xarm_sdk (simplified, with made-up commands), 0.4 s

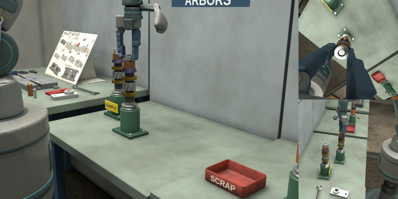R 519 127 297, 0 1 -100, 65 -76 0, 35. Base. Camera -21 -1020 473, 45 85 -26, 88 -47 0
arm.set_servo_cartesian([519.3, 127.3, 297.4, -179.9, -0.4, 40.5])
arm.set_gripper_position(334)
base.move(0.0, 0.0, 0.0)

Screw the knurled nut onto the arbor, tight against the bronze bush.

arm.set_servo_cartesian([516.8, 125.2, 297.1, -179.9, -0.3, 29.9])
arm.set_gripper_position(0)
base.move(0.1, -0.1, 0.0)
